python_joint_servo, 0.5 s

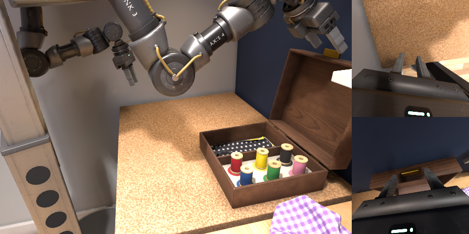R joints 19 7 19 110 16 -85 -15, 588 -483 343, 65 -27 -71, -38 -92 0, 71. L joints -20 -7 -11 128 -15 -98 -20, 305 126 172, 18 -16 -97, -67 -74 0, 31. Torso joints 935. Camera -60 -784 461, 47 76 -44, 83 -55 -6
right.servo_j([0.338, 0.124, 0.338, 1.912, 0.288, -1.484, -0.265])
right.gripper.move(0.071)
left.servo_j([-0.346, -0.119, -0.193, 2.240, -0.258, -1.719, -0.356])
left.gripper.move(0.031)
torso.move(0.935)

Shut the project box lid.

right.servo_j([0.366, 0.096, 0.372, 1.826, 0.267, -1.409, -0.290])
right.gripper.move(0.068)
